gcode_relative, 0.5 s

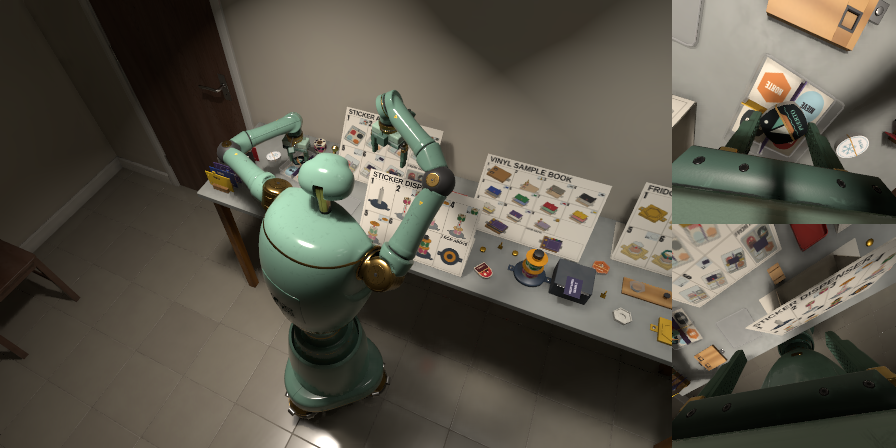R 411 10 386, 0 0 -100, 0 -100 0, 110. L 401 505 76, 0 1 -100, -41 91 1, 62. Base. Camera -478 -701 1455, 41 47 -78, 69 -72 -7

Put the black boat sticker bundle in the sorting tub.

T2 G91 G1 X54.8 Y-19.3 Z-10.8 A-0.2 B-0.4 C28.5 S52.1
